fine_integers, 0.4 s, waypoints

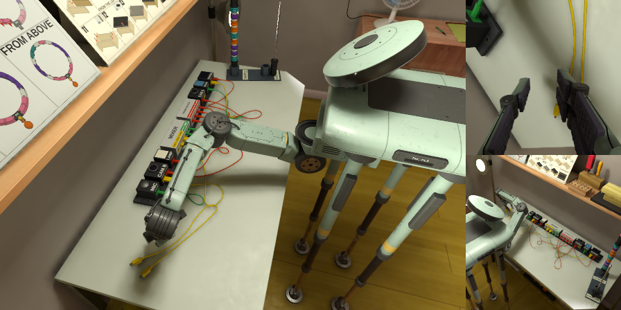R 645 414 100, 38 -24 -89, -75 48 -45, 36. Base. Camera 267 786 984, 21 -65 -73, -95 -30 -1
64490,41449,9962,-13666,25109,-5962,3645,0,0,0

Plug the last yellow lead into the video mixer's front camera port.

63154,51065,6962,-14479,23993,-6155,3645,17,-7,2
